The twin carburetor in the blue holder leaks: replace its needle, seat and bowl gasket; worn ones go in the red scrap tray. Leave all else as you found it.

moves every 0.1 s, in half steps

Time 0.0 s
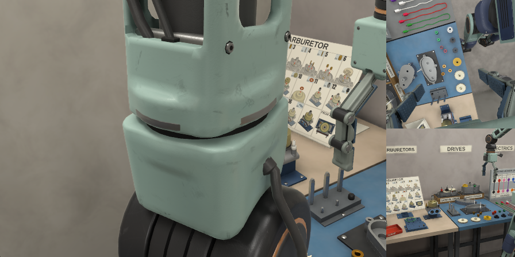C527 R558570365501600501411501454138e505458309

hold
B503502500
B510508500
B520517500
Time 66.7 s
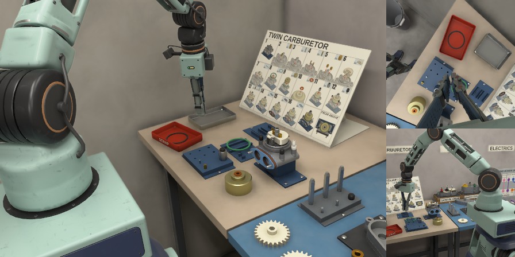C527 R494612506503599511524488596008e452490443

R574480427506542497500
R574486425506540497500
R576490425506540495500
R576492425504542496500
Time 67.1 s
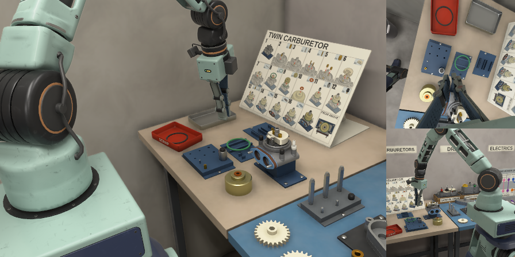C527 R511609490509598515553483583008e456484435

R574494427504542496500
R574496427506540495500
R574498427505540493500
R576498427503540494500
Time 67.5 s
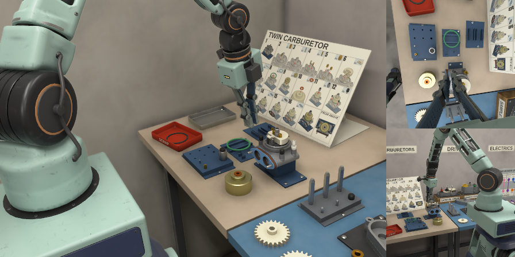C527 R528608474517597515575477562008e460481431

R571502431501538494500
R556506445502532496500
R536506464502522496500
R518504482
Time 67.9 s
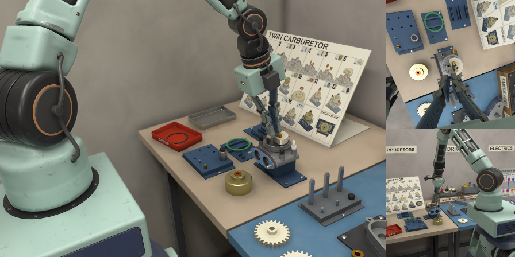C527 R538609463523597512585474545008e463482430

R506502495500502498500
R500500500
hold
R498502500
R500514502
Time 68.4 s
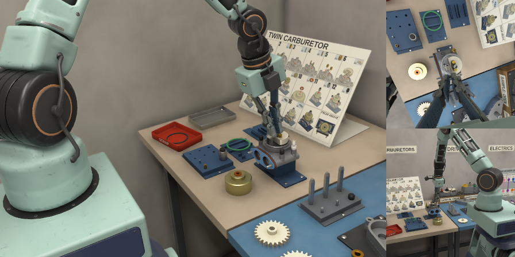C527 R539609463523597512585474545008e463482430

R500528502
R500532500
R502526498
hold
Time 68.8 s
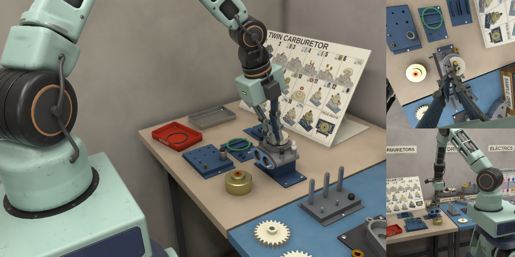C527 R539615463523597512585474545008e466485432

R500504500
hold
R500500500500500500492
hold
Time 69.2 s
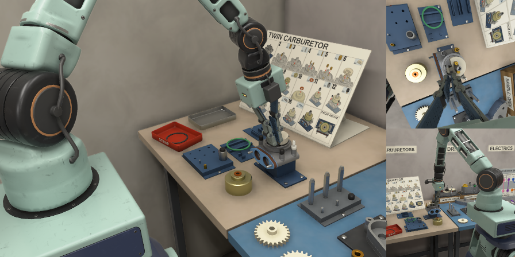C527 R539616463523597512585474545003e466485432

hold
hold
hold
hold
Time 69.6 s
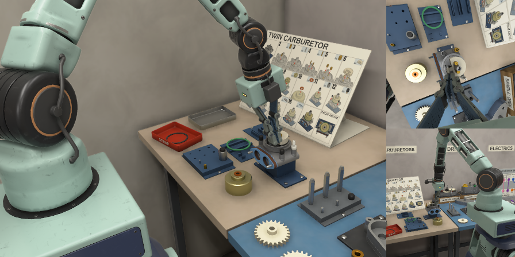C527 R539616463523597512585474545001e466485432

hold
hold
R507500487
R513500474
R516500468
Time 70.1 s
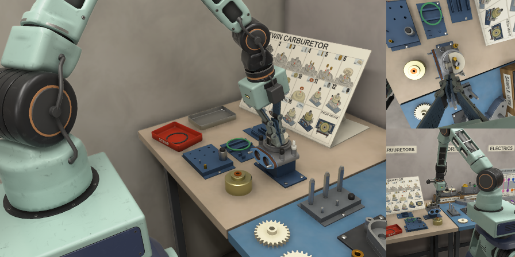C527 R541616460523596512585474545001e468485430

R515498470
R510490481
R503480494
R493464513498500504500
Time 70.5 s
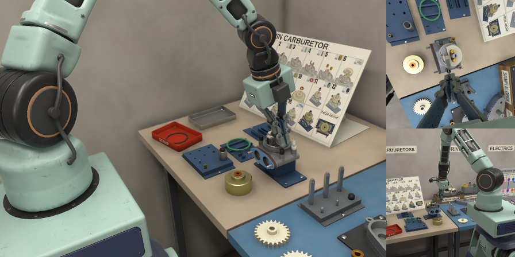C527 R542613456523597512585474545001e469483427

R482456534495500507500
R465468560493500509500e467504526
R451492582493502511500e472518537
R448516589493502513500e479534549
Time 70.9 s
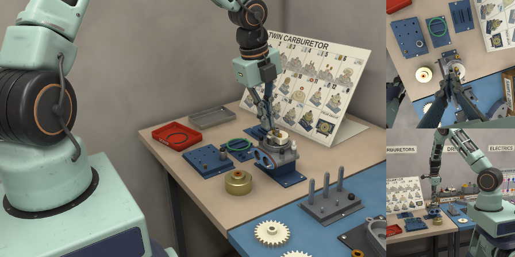C527 R534608471515599507587483546001e462484432

R449536584493500513500e488546554
R456560573495500513500
R466578558497500510500
R477594541497500510500
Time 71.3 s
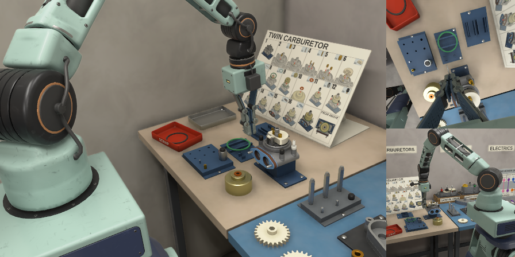C527 R525622485507600503588493546001e462496444

R487596526495500511500
R493584513497500510500
R498560504499500506500
R500530500
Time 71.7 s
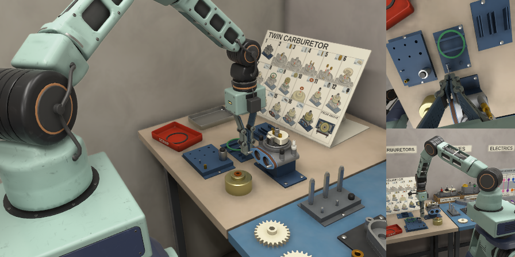C527 R523638488500600500589500546001e468510451

R500508500
hold
R500498500500500502500
hold
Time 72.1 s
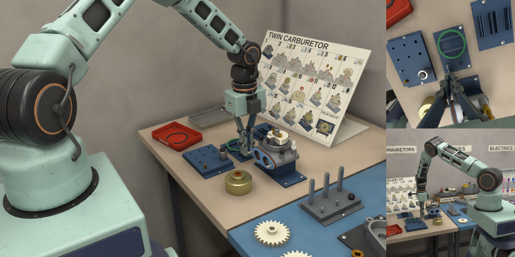C527 R523638488500600500589500546001e468511451

R500500500500500500500
R500500500
hold
hold
hold
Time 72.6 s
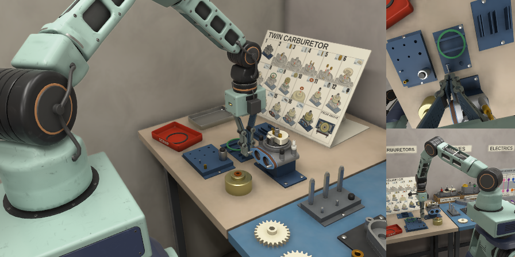C527 R523638488500600500589500546001e469511451

R500510500
R500520500
R500522500
R500516500
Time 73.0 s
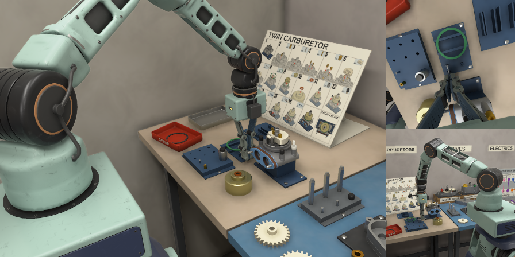C527 R524642488500600500589500546001e469513451

R500508500
hold
hold
R500500500500500500510
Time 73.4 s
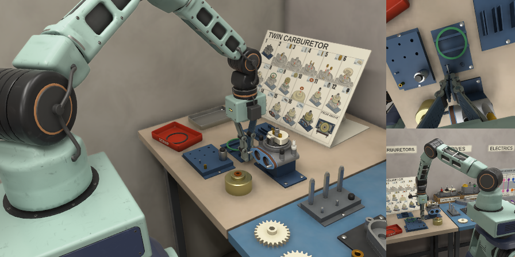C527 R524642488500600500589500546001e470514452

hold
R500500500500500500503
hold
hold
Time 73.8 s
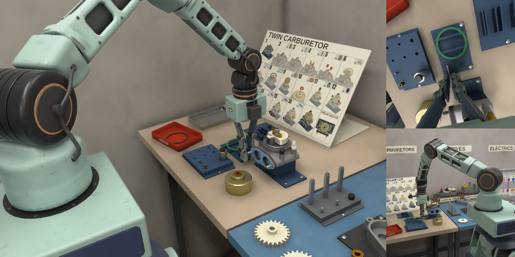C527 R524642488500600500589500546007e470514452

hold
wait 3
R500494500
R500484500500496500540
R500458500500472500540
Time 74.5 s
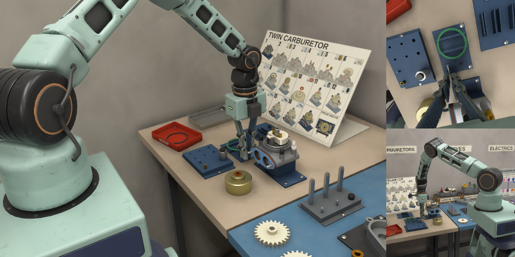C527 R523640488500600500587500550011e469513451

R500430500500446500540
R502414500500432500540
R504410498500426502540
R507408495500424502528
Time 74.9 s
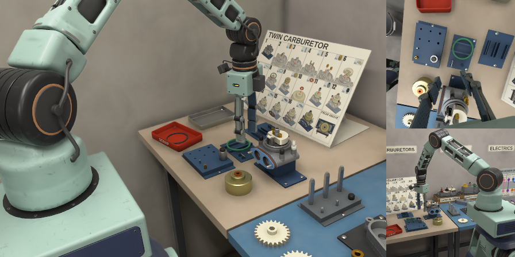C527 R524621488500600500550499586063e469501444

R513412490500424502500
R526428477500424502500
R544452463500424500500
R559476449500424500500
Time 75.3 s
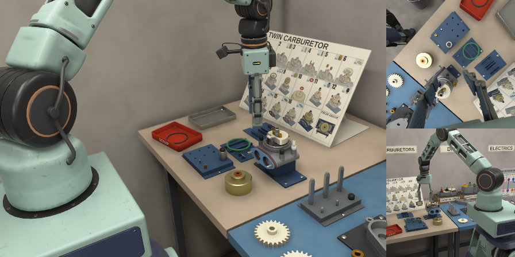C527 R531607481501600501494499600070e472491435

R564492444500426502500
R555504451500438502500
R540508465500454500500
R520506484500476500500
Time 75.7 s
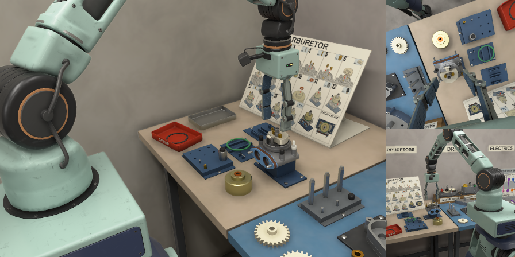C527 R542608472500600500455500589070e482492428

hold
R500502500
R500500500500500498500
R500500500
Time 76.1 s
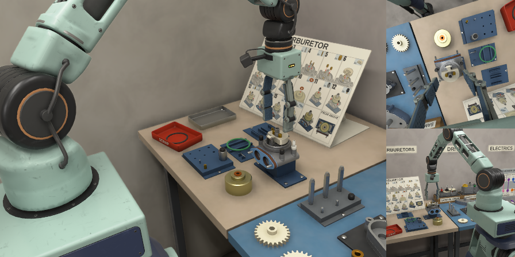C527 R542608472500600500454500589070e482492427

hold
R500504500
R500518500
R500534498
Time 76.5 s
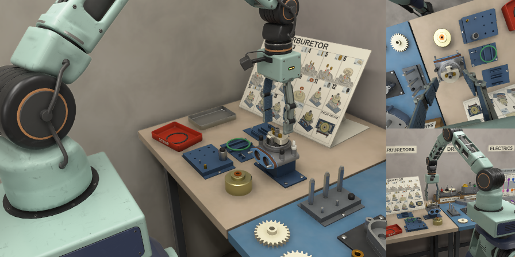C527 R542610472500600500454500589070e483492428

R498542498
R500540498
R500526500
R500508500500500500500
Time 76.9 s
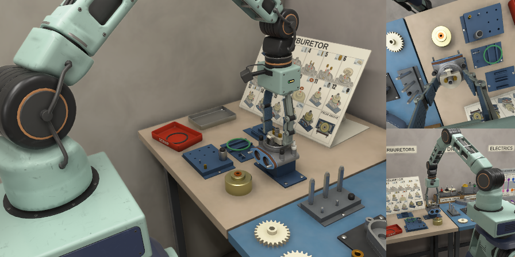C527 R542617472500600500454500589070e485496430

hold
R500500500500500500482
R500500500
hold
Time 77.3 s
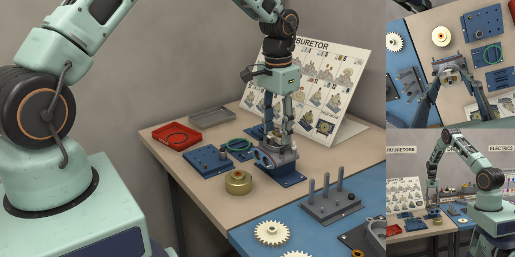C527 R542617472500600500454500589056e485496430

hold
hold
hold
R500500500500500500494
hold
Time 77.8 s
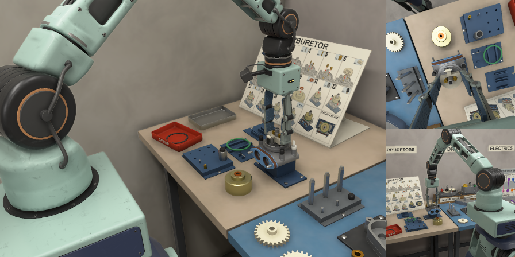C527 R542617472500600500454500589056e485496430

hold
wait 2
R500486500
R500470500
R500456500
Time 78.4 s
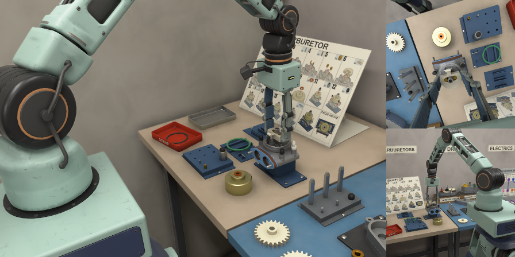C527 R542614472500600500454500589056e484495429

R506450499500502500500
R530452501498512500500
R561462501498524500500
R585492502500530502500
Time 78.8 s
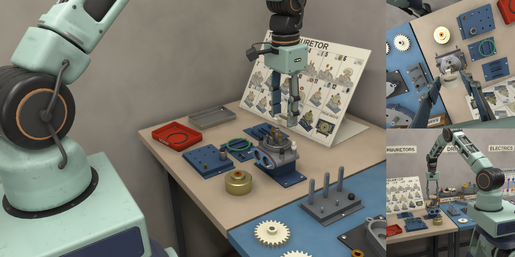C527 R549604472500600499462501593056e484494428

R593524501502532500500
R587554500500532498500
R573576502500532498500
R553592502502532498500
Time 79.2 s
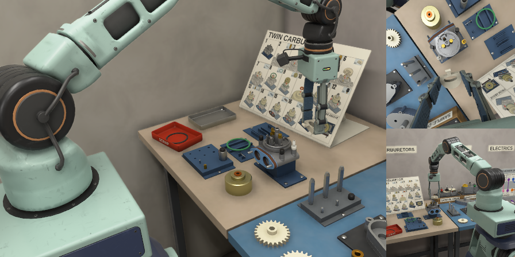C527 R567614472499600499485501599056e497513431

R536600500502532498500
R520600502502532498500
R510592501500528498500
R506570499500518498500
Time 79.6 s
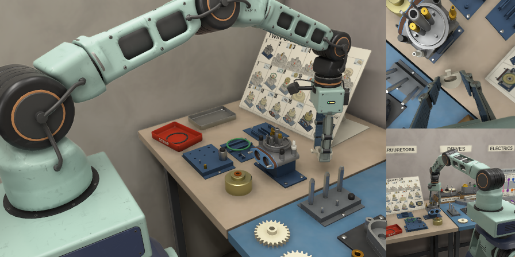C527 R572635472499600499508501600056e502531432

R502548500502510498500
R502532500
R498526500
R500514500500500500500
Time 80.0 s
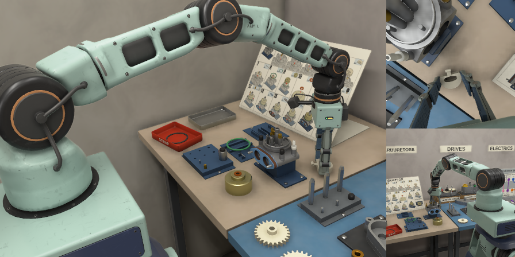C527 R573643472500600500513500599056e503537432

R500504500
hold
hold
R500504500500500500510
hold
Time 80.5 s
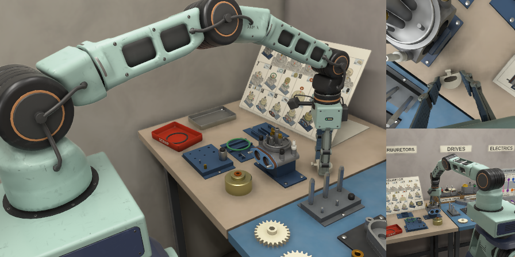C527 R573643472500600500513500599058e503537432

hold
hold
hold
hold
hold
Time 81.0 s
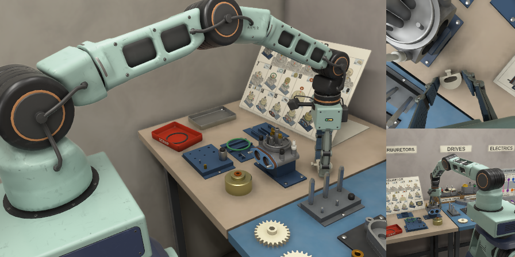C527 R573644472500600500513500599066e503537432

R500484500
R500466500500504502460
R498438500500528504460
R494416499501556508460
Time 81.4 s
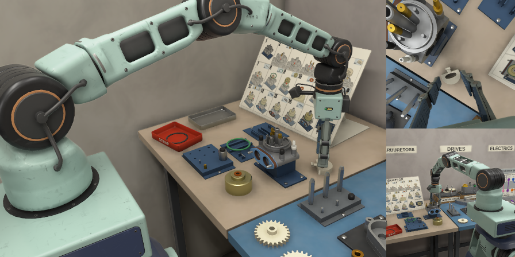C527 R572634472498600501527500596051e503532432

R486404498503568510460
R475402495505574509466
R461410490505574509500
R442418489507574509500
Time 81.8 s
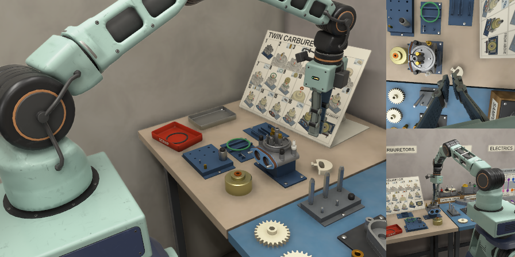C527 R565614470493599508574499567011e498515430

R424440485507572507500
R411460482509572507500
R403478481509572505500
R403494481508570503500e427420478
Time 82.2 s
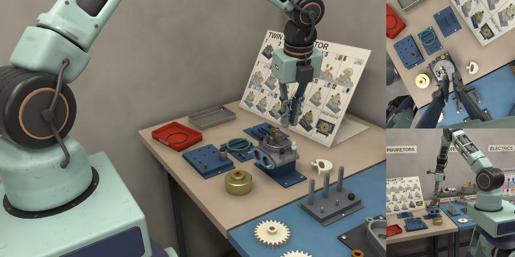C527 R546606467498598519598499519011e482491427

R426512484506556503500
R454524489504538504500
R483520494500520502500
hold
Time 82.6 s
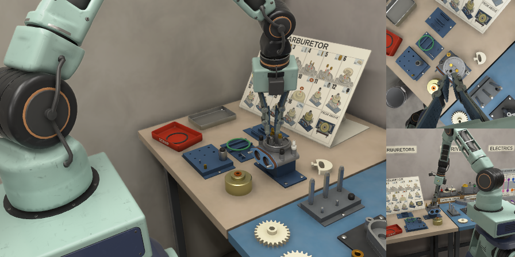C527 R538609465502597523600499493011e474484425

R498500498
hold
R500504500
R500514500
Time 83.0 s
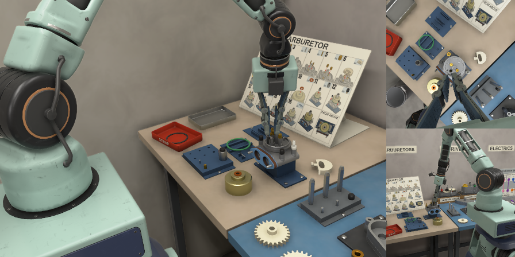C527 R538610465502597522600500494011e474484425

R500526500500502500500
R500532498
R500530500
R500522502500496500500
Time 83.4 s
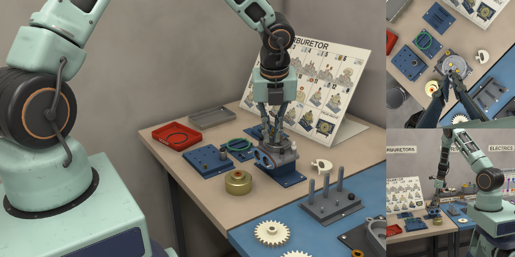C527 R538616465502597522600500493011e477487427

R501516506500494500500
R501508508500492500500
R501502508500490500500
hold
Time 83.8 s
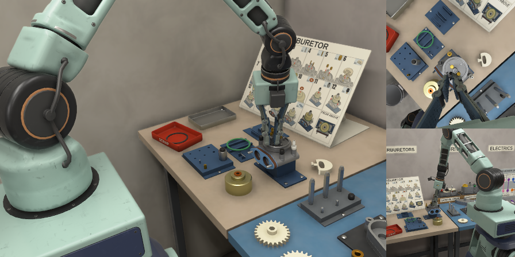C527 R538618466500598522600500499011e478489428

hold
hold
hold
hold
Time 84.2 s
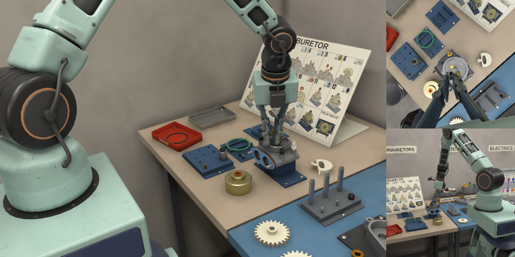C527 R538618466500598522600500499011e478489428

R496500500502492500500
R492498499502482500500
R492500499500466502500
R492500497500454502500
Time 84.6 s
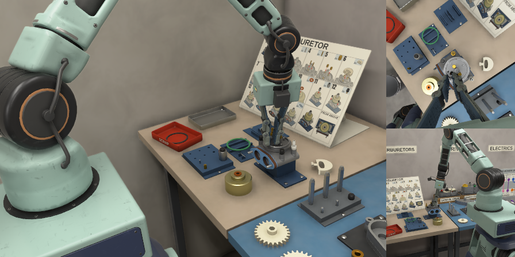C527 R538617465496597522598500517011e480489426

R492500499500468502500
hold
R492502501500508502500
R494502503500520502500
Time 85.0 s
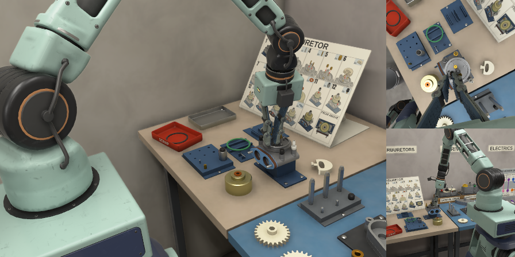C527 R538617465495597522598500522011e481490425

R496502504498524500500
R498500504494526501500
R500498504484528500500
R502496504478526499500
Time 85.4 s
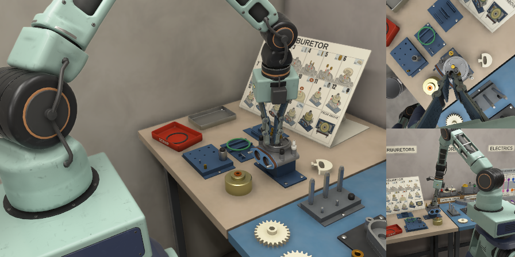C527 R538617466499599515600500503011e477490430

R502498504484516500500
hold
R502506500
R500512500
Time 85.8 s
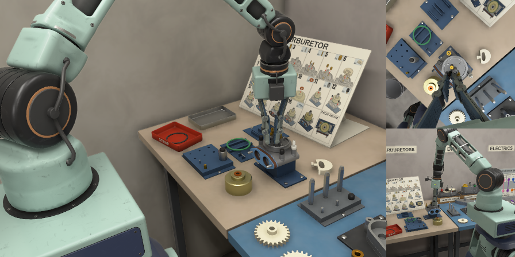C527 R538617467500599510600500498011e475493434

R500516500
R500514500
hold
hold
R500510500
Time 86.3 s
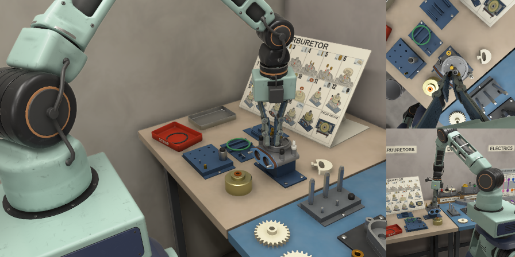C527 R538618467500599511600500498010e475493435

hold
R500510500498500500495
R500510500498500500495
R500508500500500502495
R498508500
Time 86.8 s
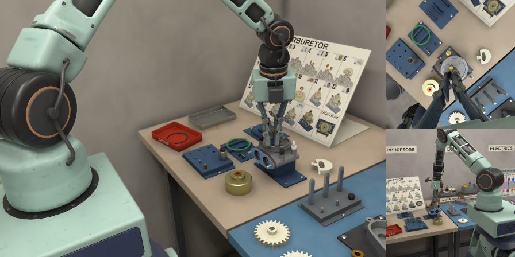C527 R538619466501599511600500498008e475493435

hold
hold
hold
hold
R500498496498510502500
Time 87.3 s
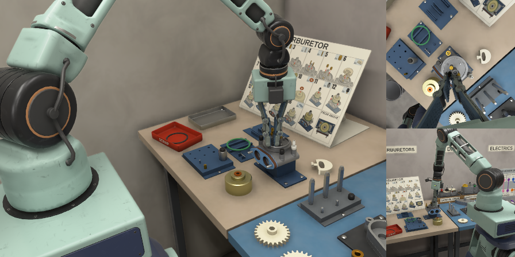C527 R538619466501599511600500496007e475493434

R499490492498520502500
R499488492498522500500
R499488492500518500500
R499488494500510500500
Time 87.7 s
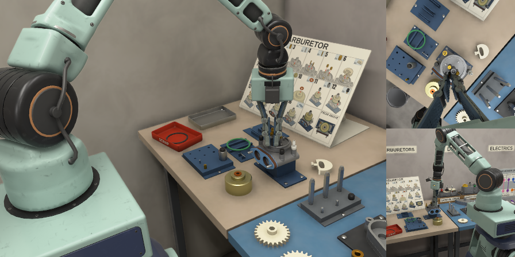C527 R538618466502599510598500483007e473493436

R499488494500502500500
R500488496500486500500
R502486496500472500500
R502486496500472500500
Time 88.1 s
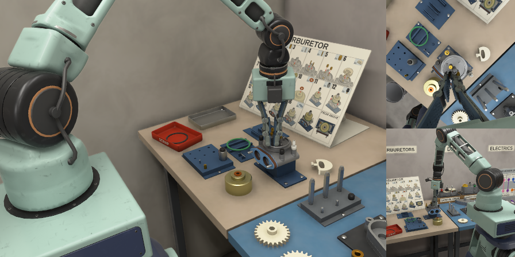C527 R538618466501600510600500495007e474493435

R502488496502480500500
hold
R500488496500496502500
hold
